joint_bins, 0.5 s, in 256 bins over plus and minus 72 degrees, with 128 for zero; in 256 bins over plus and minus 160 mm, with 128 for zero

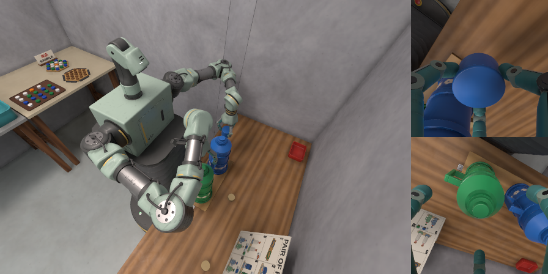R joints 94 15 -70 124 -123 132 159, 330 -24 349, 0 0 -100, 9 100 0, 127, tips 0 -72 147, 62 35 147, -62 36 147. L joints 63 74 -69 135 -136 111 92, 330 335 185, 1 0 -100, 37 93 0, 55, tips 0 35 145, 31 -18 146, -31 -18 145. Torso joints 427. Base. Camera 533 -390 1025, -27 57 -78, 88 48 4

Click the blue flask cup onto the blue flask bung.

128 128 128 128 128 128 128 228 128 128 128 128 128 128 128 128 128 162 108 133 126 141 162 112 73 128 128 128 128 128 128 128 128 128 128 128 128 128
